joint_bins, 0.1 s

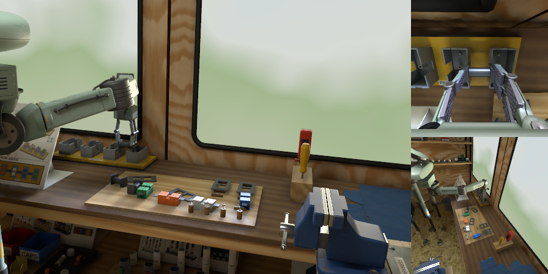R joints 21 102 -97 66 -76 88 26, 853 130 101, 1 0 -100, 30 -95 0, 56. Torso joints 615. Base. Camera -356 -970 529, 84 49 -24, 52 -86 4

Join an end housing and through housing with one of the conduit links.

128 126 127 129 127 126 129 102 128 128 128 128
